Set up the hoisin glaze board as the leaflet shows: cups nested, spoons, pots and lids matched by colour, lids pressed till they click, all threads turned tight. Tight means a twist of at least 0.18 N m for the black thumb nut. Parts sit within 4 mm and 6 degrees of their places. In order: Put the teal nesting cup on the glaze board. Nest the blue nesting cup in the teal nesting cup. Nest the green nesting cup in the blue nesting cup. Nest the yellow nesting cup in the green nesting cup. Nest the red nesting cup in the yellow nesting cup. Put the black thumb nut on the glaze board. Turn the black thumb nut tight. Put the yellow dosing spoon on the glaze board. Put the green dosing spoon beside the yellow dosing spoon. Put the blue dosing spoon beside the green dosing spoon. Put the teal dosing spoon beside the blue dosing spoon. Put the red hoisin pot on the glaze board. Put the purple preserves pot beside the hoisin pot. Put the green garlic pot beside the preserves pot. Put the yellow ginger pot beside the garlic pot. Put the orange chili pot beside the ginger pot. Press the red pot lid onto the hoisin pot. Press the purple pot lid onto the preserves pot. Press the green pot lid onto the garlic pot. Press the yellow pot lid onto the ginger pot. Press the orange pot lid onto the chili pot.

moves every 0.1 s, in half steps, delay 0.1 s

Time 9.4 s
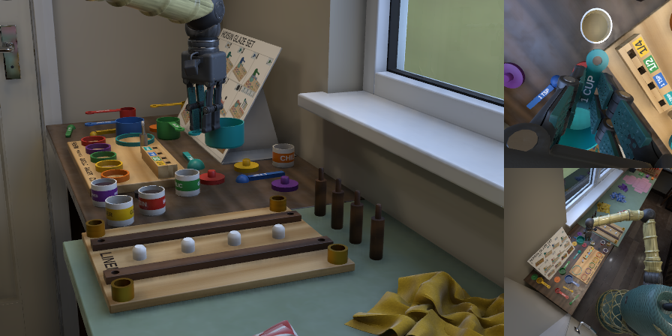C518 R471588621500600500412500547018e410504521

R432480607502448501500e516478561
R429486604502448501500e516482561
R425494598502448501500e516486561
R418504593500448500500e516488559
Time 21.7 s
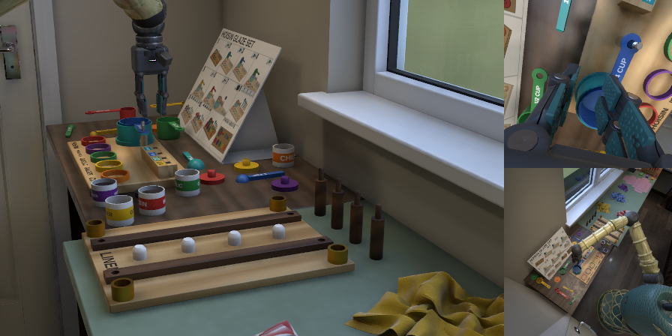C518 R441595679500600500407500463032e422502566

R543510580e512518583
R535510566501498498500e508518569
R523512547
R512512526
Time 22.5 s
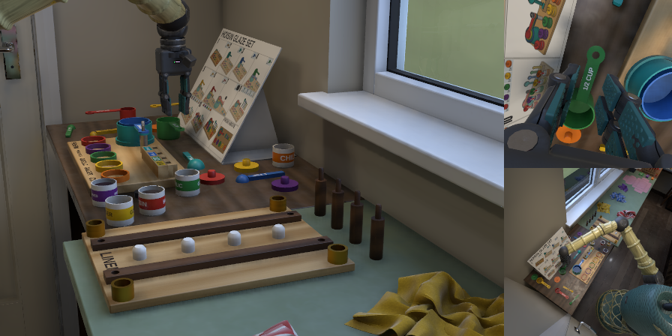C518 R450599695500600500408500461032e424507583

hold
R500504500
R500512500
R500524500
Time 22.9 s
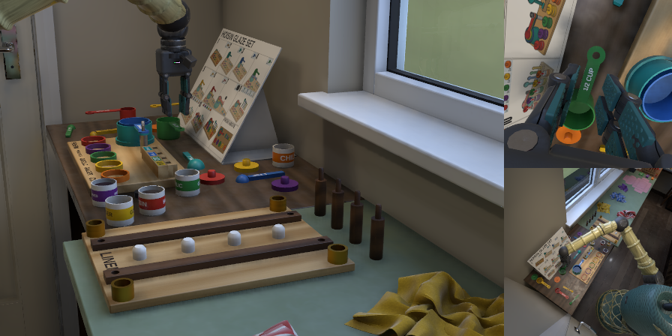C518 R450600695500600500408500461032e425507583

R498534499
R498534499
R500524500e506514502
R500514500e504512500
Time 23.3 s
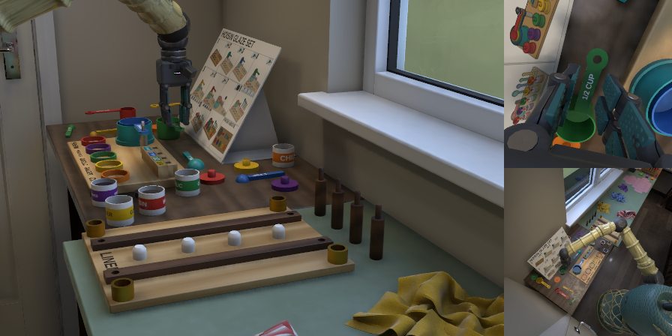C518 R450607695500600500408500461032e426510584

hold
R500500500500498500479
hold
hold
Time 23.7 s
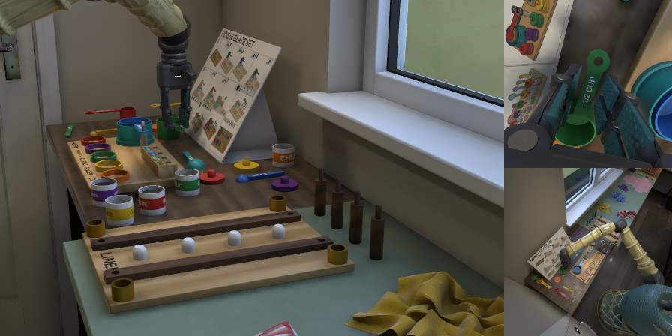C518 R450608695500600500408500461018e426511584

hold
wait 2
R498494499
R498482499
R496462494
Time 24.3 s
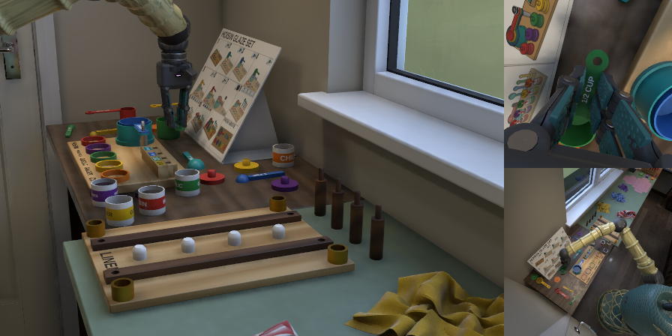C518 R450606695500600500408500461018e426510584

R489442483e491474473
R481426465500502500500e486464452
R473412447e480456433
R460422430500502500500e477458417
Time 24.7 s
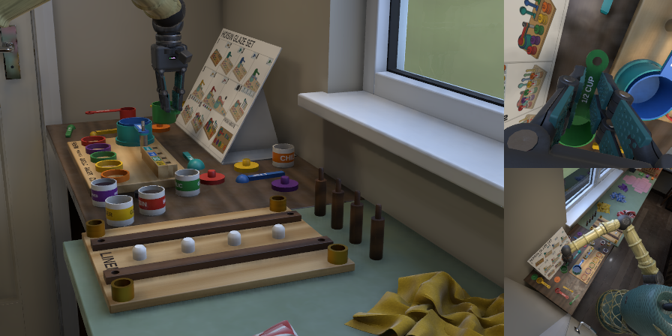C518 R446591688501600500408501462018e422502573

R449450413500504500500e478468404
R446478410499504502500e480482405
R450496422e484494417
R461508443499502502500
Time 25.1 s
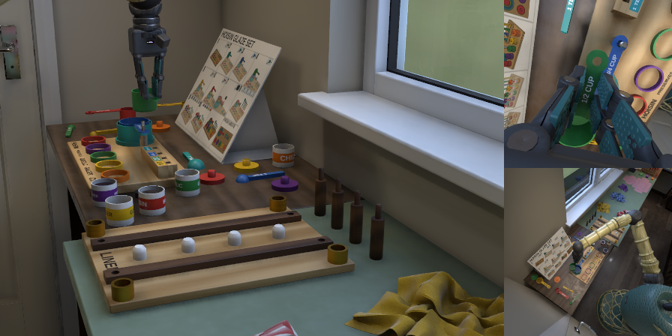C518 R435584670501600501407501463018e418497553

R478512468
R490512486
hold
hold
